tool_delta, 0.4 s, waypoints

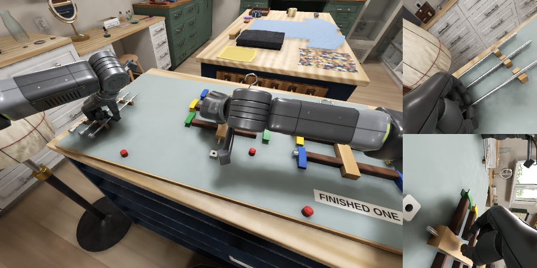R 52 336 400, 34 71 62, -88 0 48, 4, tips 15 33 124, 16 60 126, 6 44 74, -10 40 66, -21 39 60. L -320 371 431, 0 100 0, 95 0 -32, 0, tips 17 -35 107, 19 -54 108, 6 -44 74, -10 -40 66, -21 -39 60. Base. Camera 391, -2 72 70, 100 2 0

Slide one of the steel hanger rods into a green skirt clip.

R500500500500500500499t500500500i500500500m500500500r500500501l500500501 L500499500499500501501t501494496i501505496m500500497r500500497l500500497 B500500500
